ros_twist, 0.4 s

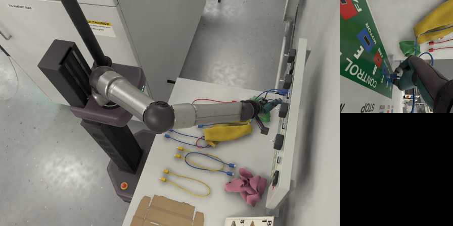R 728 185 205, 67 74 -8, -22 9 -97, 0, tips 13 36 124, 18 57 126, 7 45 63, -10 43 56, -22 41 51. Base. Camera 635 -531 1276, -27 45 -85, 94 30 -14

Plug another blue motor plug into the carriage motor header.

twist: {linear: {x: 0.002, y: 0.003, z: 0.005}, angular: {x: -0.07, y: 0.10, z: 0.01}}
gripper: {position: 0.000}
thumb: {thumb_x: 0.000, thumb_y: 0.000, thumb_z: 0.000}
index: {index_x: 0.000, index_y: 0.000, index_z: 0.000}
middle: {middle_x: 0.000, middle_y: 0.000, middle_z: 0.000}
ring: {ring_x: 0.000, ring_y: 0.000, ring_z: 0.000}
little: {little_x: 0.000, little_y: 0.000, little_z: 0.000}
cmd_vel: {linear: {x: 0.000, y: 0.000}, angular: {z: 0.000}}
